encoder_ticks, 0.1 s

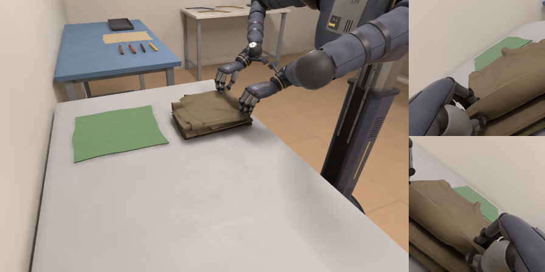R joints 30 78 -81 129 -30 -41 104, 416 -254 61, 37 15 -92, 90 18 39, 2, tips 19 39 124, 19 57 127, 4 54 125, -13 49 123, -28 50 109. L joints 70 0 -121 112 8 -106 129, 405 -68 62, 39 -8 -92, -92 -6 -39, 4, tips 17 -40 123, 22 -59 125, 4 -59 126, -13 -54 123, -28 -54 109. Torso joints 731. Base. Camera 830 714 534, -27 -79 -56, -95 32 0
2389,2939,1127,3521,1701,1585,3232,2,19,39,124,19,57,127,4,54,125,-13,49,123,-28,50,109,2840,2051,672,3325,2134,847,3519,4,17,-40,123,22,-59,125,4,-59,126,-13,-54,123,-28,-54,109,731,0,0,2048

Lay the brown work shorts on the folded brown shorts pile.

2388,2941,1126,3522,1701,1585,3233,0,19,69,109,20,34,118,5,46,121,-13,47,122,-28,50,109,2835,2051,673,3324,2131,843,3517,0,19,-66,111,20,-42,118,5,-49,121,-12,-53,121,-28,-54,109,731,0,0,2048
